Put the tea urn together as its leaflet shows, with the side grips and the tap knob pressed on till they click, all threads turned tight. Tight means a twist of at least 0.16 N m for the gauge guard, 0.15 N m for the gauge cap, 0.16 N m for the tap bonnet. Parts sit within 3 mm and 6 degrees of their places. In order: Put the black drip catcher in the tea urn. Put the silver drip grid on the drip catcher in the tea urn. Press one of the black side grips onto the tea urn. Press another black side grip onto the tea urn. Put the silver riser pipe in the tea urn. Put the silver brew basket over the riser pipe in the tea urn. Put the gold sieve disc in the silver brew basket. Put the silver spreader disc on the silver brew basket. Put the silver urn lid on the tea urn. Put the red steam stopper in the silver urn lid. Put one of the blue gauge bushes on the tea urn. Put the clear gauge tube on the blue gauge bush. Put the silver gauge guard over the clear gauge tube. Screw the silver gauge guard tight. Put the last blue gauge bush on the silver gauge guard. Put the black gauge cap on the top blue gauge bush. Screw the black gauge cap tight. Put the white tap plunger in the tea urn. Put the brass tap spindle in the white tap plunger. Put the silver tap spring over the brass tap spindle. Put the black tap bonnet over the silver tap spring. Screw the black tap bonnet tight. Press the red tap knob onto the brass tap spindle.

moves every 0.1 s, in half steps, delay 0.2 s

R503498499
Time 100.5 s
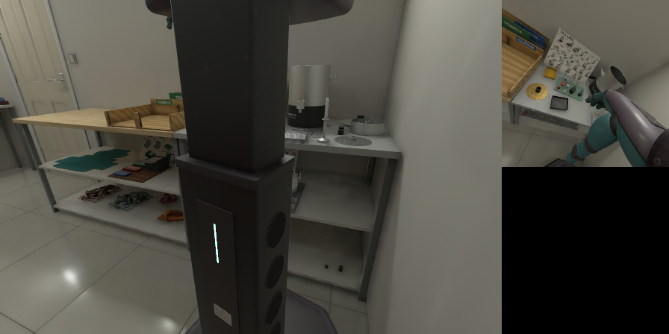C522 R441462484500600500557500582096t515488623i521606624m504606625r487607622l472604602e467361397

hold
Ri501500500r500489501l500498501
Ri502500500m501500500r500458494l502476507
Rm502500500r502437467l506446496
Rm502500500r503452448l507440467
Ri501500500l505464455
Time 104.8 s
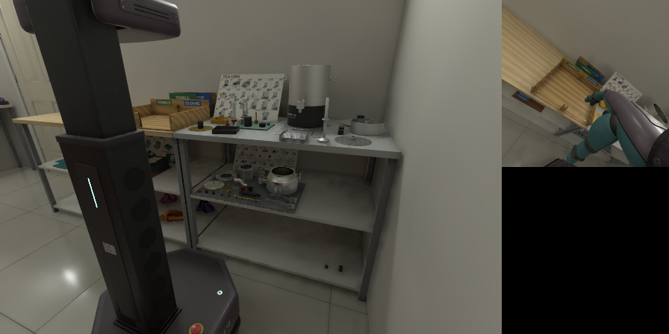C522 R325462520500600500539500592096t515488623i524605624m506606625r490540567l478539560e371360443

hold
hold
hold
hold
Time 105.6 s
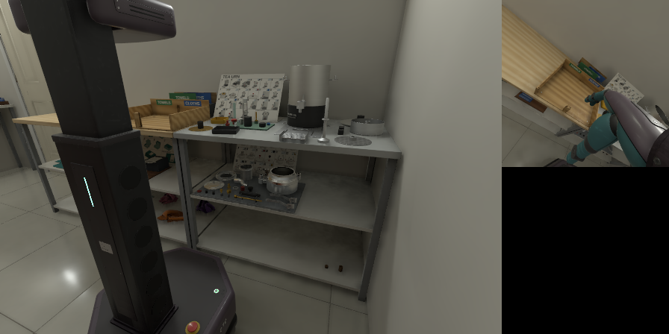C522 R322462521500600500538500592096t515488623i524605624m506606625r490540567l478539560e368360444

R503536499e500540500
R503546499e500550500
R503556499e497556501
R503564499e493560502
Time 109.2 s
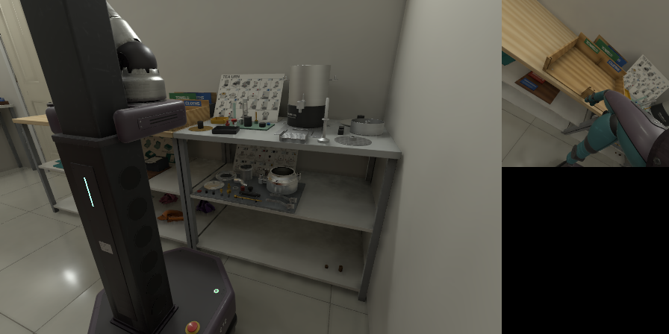C522 R322525520500600500538500592096t515488623i524605624m506606625r490540567l478539560e368422444

R606464505501496503500
R625458506501496503500
R635454507501496504500
R640454506501494504500
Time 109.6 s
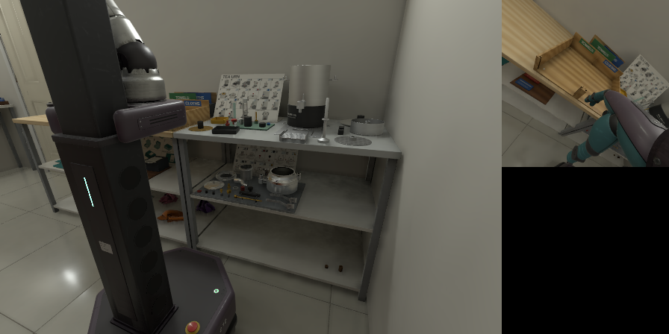C522 R334520521499600500536500593096t515489623i524605624m506606625r490540567l478539560e375417443

R643452508502494505500
R642454507503494503500
R642454507501494503500
R642456507501494503500
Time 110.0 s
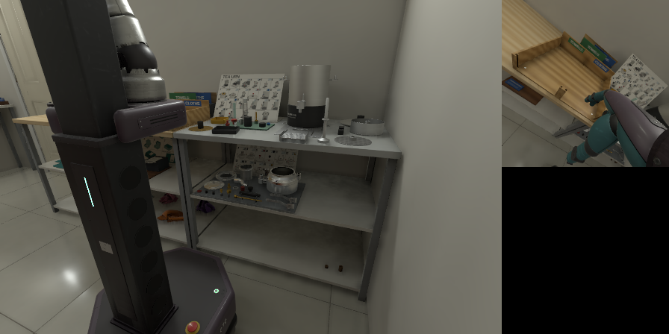C522 R357513523496600501533500594096t515489623i524605624m506606625r490540567l478539560e393409439

R643458508501494503500
R646468506501496504500
R648480507502494505500
R648498507
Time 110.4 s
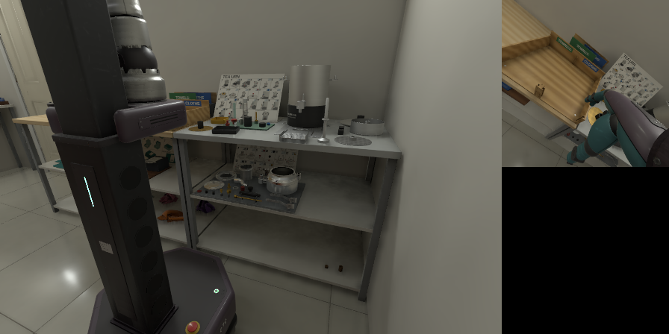C522 R380505525494600501530500595096t515489623i524605624m506606625r490540567l478539560e412405433

R644514506503494503500
R628528504501494503500
R611538505501496503500
R596540504501496503500
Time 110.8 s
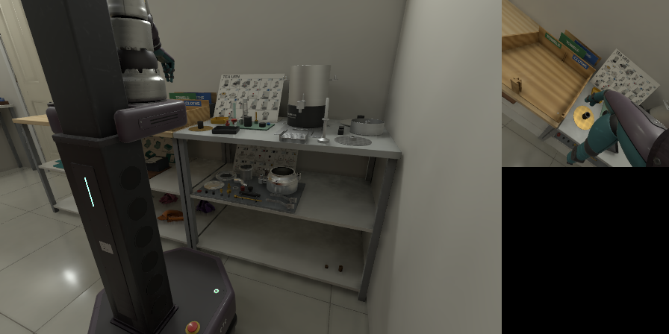C522 R403505526492600502527500596096t515489623i524605624m506606625r490540567l478539560e422405427

R581538505
R568534505502498501500
R560532504502498501500
R554534502502498501500
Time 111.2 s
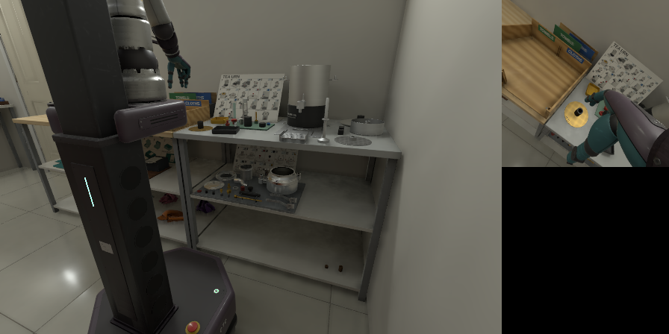C522 R418512527489599502525501597096t515489623i524605624m506605625r490540567l478539560e419405430

R554534502502498501500
R556536503502498501500
R561540502502496501500
R564542503501496503500
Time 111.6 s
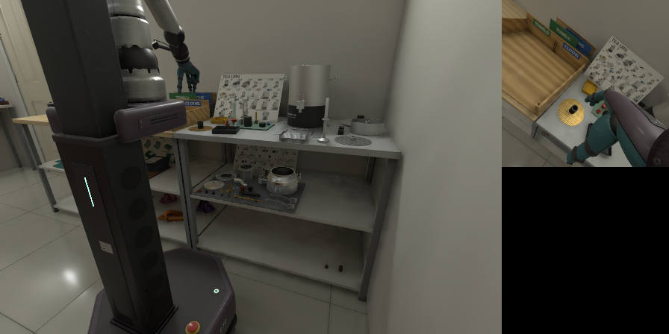C522 R427517528489599502524501597096t515489623i524605624m506605625r490540567l478539560e415405437

R573546504e519514572
R589558506503496503500e525522593
R606568505503496503500
R620576508503494503500
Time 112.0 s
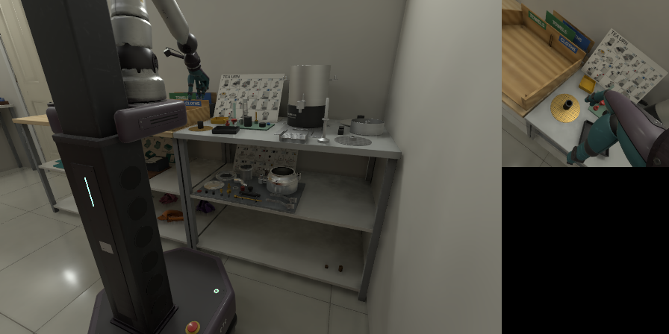C522 R437525529487599501522501598096t515489623i524605624m506605625r490540567l478539560e417406447

R625580506503494503500
R625582506503494503500
R623582505503496503500
R615580504501496503500
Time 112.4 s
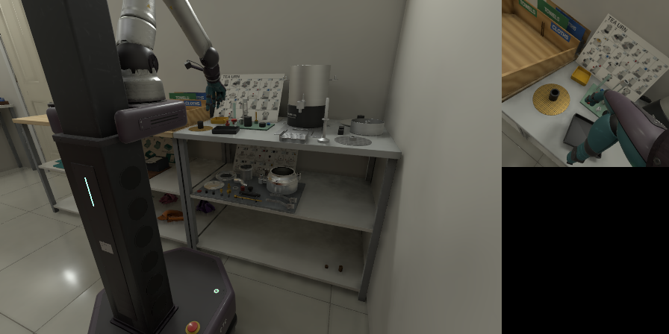C522 R456538530485599502518501598096t515489623i524605624m506605625r490540567l478539560e423413466

R601574501501496503500
R568564500
R537550498
R513530498
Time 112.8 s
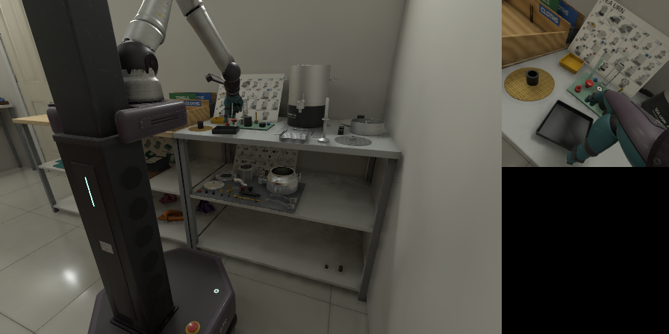C522 R474550532483599502516501599096t515489623i524605624m506605625r490540567l478539560e437425483

hold
R501504498
hold
hold
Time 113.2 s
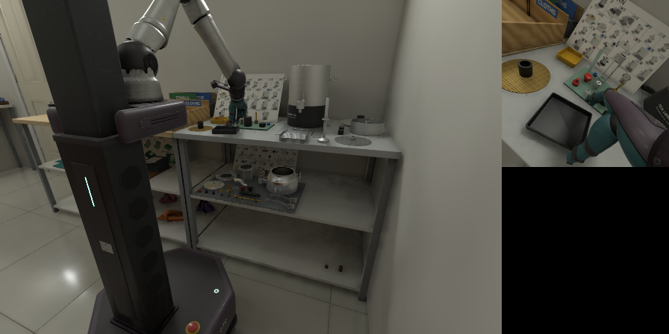C522 R477556532483599502516500599096t515489623i524605624m506605625r490540567l478539560e442430487

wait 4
R499498497
hold
hold
hold
R499512496
R500524494t500510501i500493501m500495500
R500534494i500492501
R499532496502498501500t500508501i500493501m500495500
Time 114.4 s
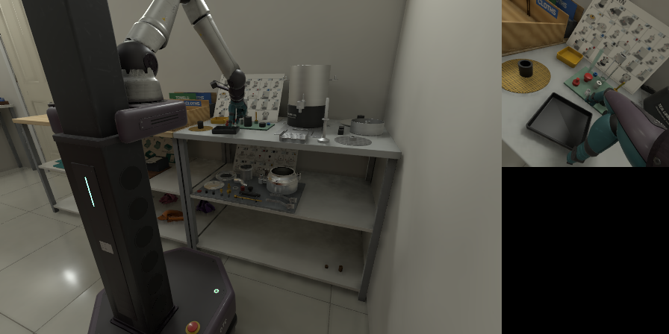C522 R477556532483599502516500599096t515489623i524605624m506605625r490540567l478539560e442430487

R499522497t500507500i500495500m500495500
R501512498t500502500i500499500m500495500
R501506498500500500500t500503500m500499500
Rt500514501i499492501m500494500r500501498l501500499
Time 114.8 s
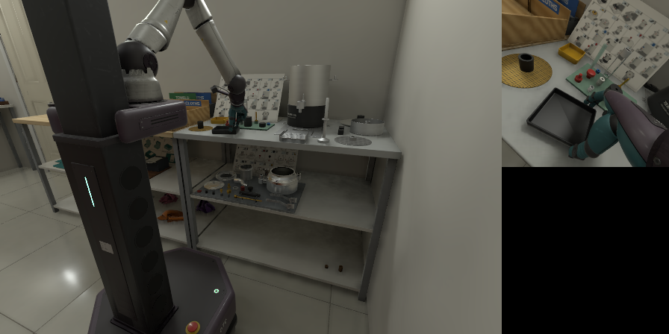C522 R477561531483598503515500599087t515497624i524598625m506599625r490540567l478539560e444434490

Rt500527500i499485502m500488500r500500497l501500497
R501500498t501537498i499481502m500483500r500500497
Rr500500497l501500497
Rt501537497i499480501m500482499r500500497
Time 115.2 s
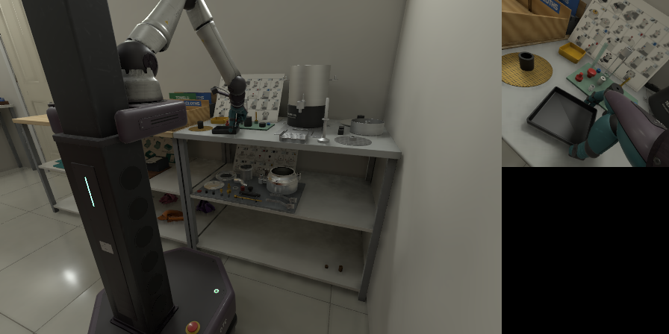C522 R477562531483598503515500599085t516498624i524598625m506598625r490540565l479539558e445434490

Rr500500497l500500498
Rr500500497l500500498
hold
Rr500501497l500501498
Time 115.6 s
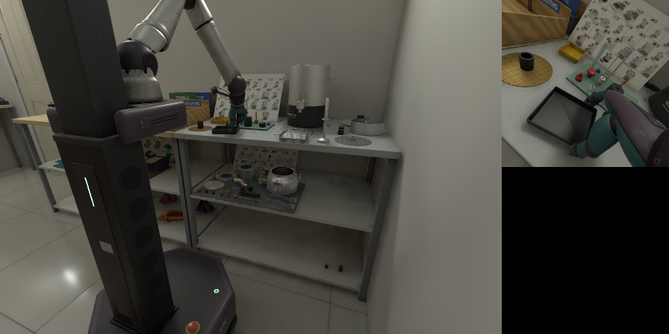C522 R477561531483598503515500599084t516499624i524598625m506598625r490540561l479539555e445434490

R501492498
R501474498
R508452496503502499500r499501499l500501499
R516430491507506498500
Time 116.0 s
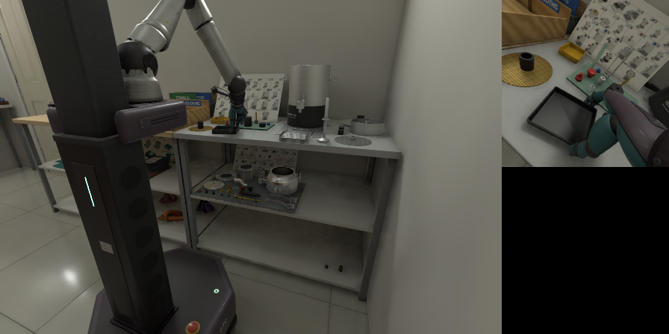C522 R477561531483598503515500599084t515499624i524598625m506598625r491541558l479540553e445434490

R526418486511510498500e482454455
R536416481513512498500r500501499l500501499
R543418475514512496500
R548424466514512496500
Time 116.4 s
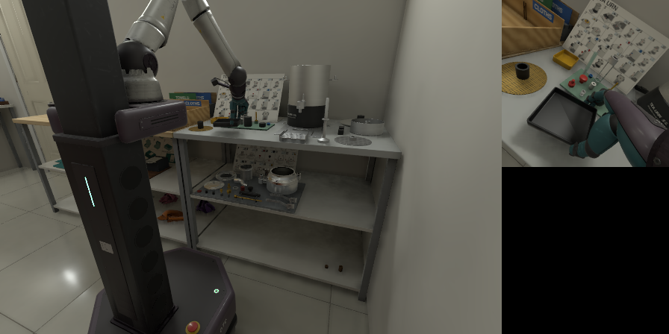C522 R480550530484598507518496598084t515499624i524598625m506598625r490541557l478541552e442428484

R551428458512510496500
R553434453510508495500
R554438449510508497500
R553440446508508496500
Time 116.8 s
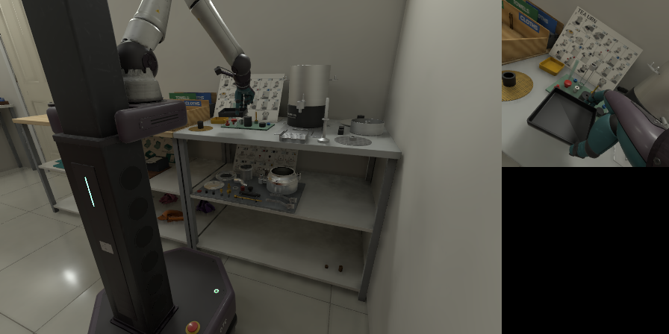C522 R488538525487598515524488596084t515499624i524598625m506598625r490542556l478542551e441421476

R553438451508510496500
R551432458504512495500
R546424472499514496500
R541418485495516496500
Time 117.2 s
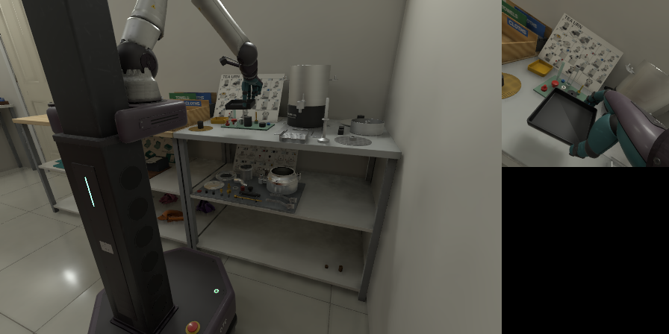C522 R497528517490597520529483594084t515499624i524598625m506598625r490542556l478542551e441417469

R536414500491520497500
R531410513486522497500e446478473
R526408524484524499500
R522408529482524498500
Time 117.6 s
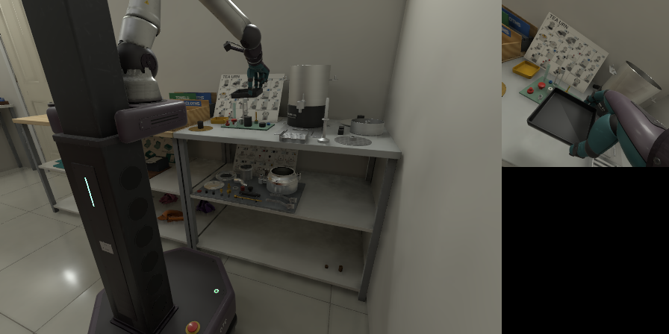C522 R503515515494598518537486592084t515499624i524598625m506598625r490542556l478542551e436413462

R522408529482526498500
R522410529482526498500
R524410529482526498500
R528412529484524499500
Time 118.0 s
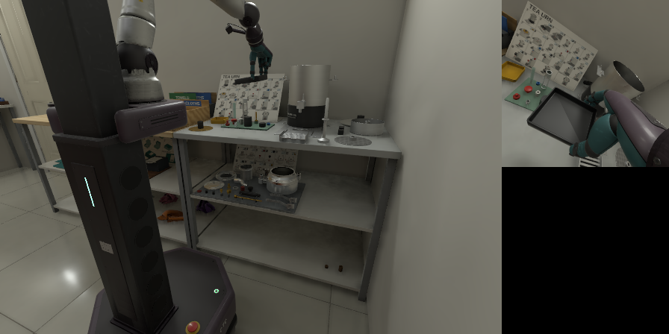C522 R507501520497600508549494587084t515499624i524598625m506598625r490542556l478542551e428410459

R535414527483522500500e484518547
R545420524485520501500e499524559
R557428520489514502500e519530562
R567440513492510506500
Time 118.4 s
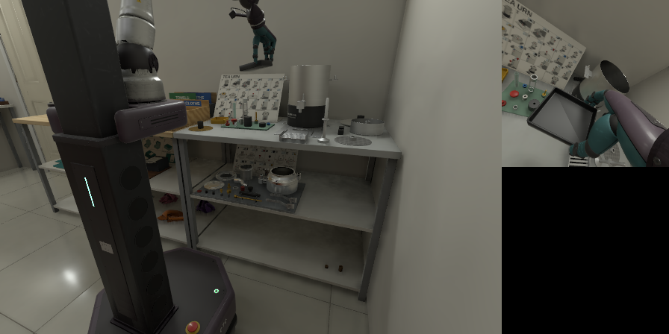C522 R512487524498600499560502580084t515499624i524598625m506598625r490542556l478542551e423411463

R579456504497504508500t503536497m499482499r500501499
R587472499501498509500
R594488492506492508500
R596500487509488510500
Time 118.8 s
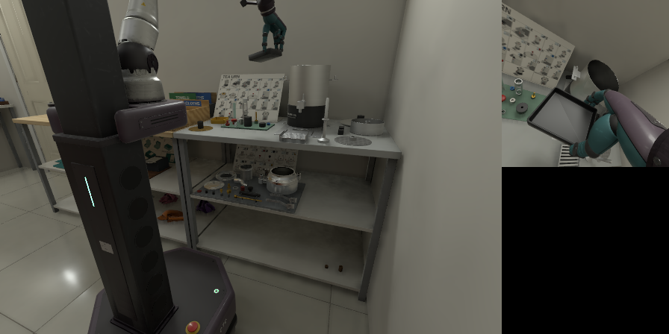C522 R524477527495600494564508576084t515499624i524598625m506598625r490543556l478542551e428416473

R595510482511484510500
R594518480513482511500
R591524477513482511500
R589528476515482512500
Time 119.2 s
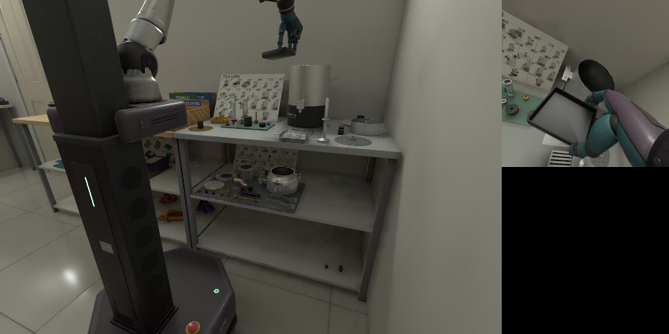C522 R539477526489599498558508581084t516499624i524598625m506598625r490543556l478542551e444423476

R584534472513482511500
R580540466514482509500e610572477
R571548461512482508500t501536497e600572474
R560556455510482508500
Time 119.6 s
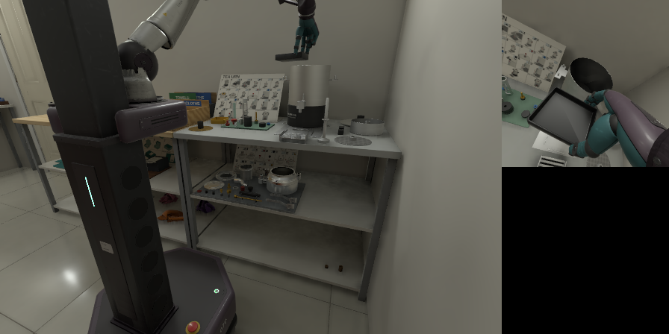C522 R553482522483598503549506587084t516499624i524598625m506598625r490543556l478542551e464432474

R545564450506484506500
R529570447502488505500
R513572445501490504500
R500572445499492502500
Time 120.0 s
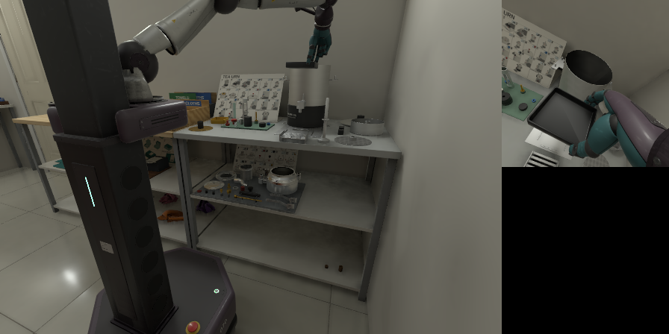C522 R563492515478597506540504592084t516499624i524598625m506598625r490543556l478542551e479443469

R490574444497494501500
R484572443496494501500
R477572443494494500500
R475572445492496499500t500536497
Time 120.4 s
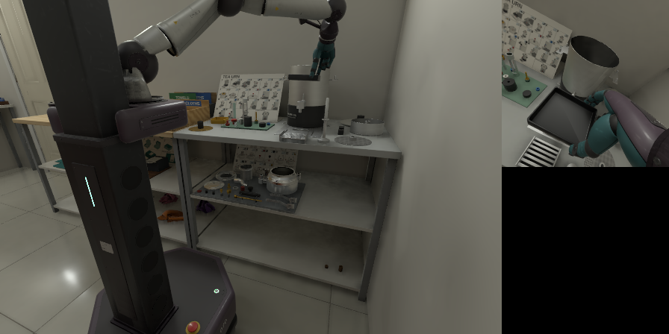C522 R564504506476597504536505593084t516499624i524598625m506598625r490543556l478542551e482445467

R475572445492496497500e493496508
R474572447494496498500
R476572447494496498500
R476574447494496500500
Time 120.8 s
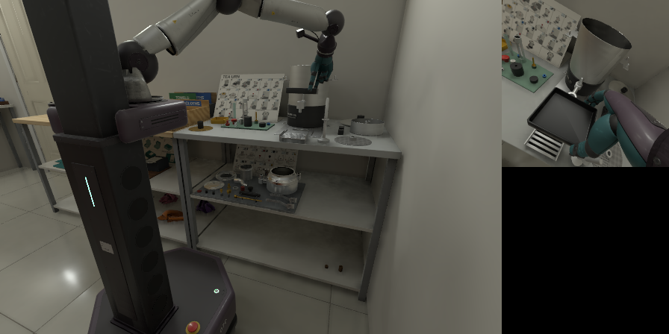C522 R560517497477597500533508594084t515499624i524598625m506598625r490543556l478542551e481444467

R480578461
R486582480498498499500
R494578511501500496500
R504570537504500495500e514538520
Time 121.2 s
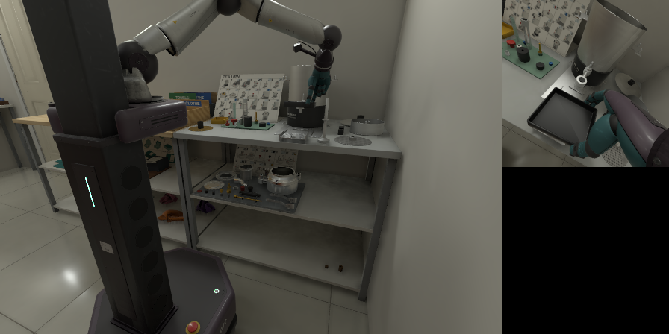C522 R557529490477597497532511594084t515499624i524598625m506598625r490543556l478542551e481444467

R511558559506502494500e512542525
R515550573508504494500
R517544578508504494500
R517540580510504495500
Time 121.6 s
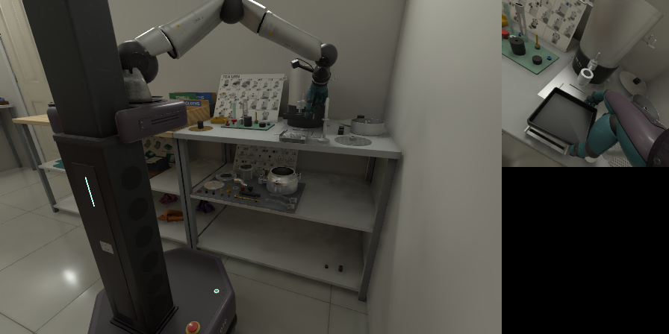C522 R558541496479598499532508594084t515499624i524598625m506598625r490543556l478542551e484450470

R517542578510504497500
R519546574508504496500
R516546563506504496500
R511544546
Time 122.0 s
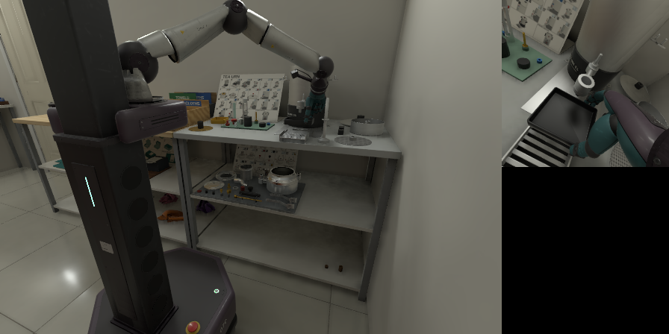C522 R561548509481598504534503594084t515499624i524598625m506598625r490543556l478542551e486457473

R505534527
R502520513503500499500
hold
hold
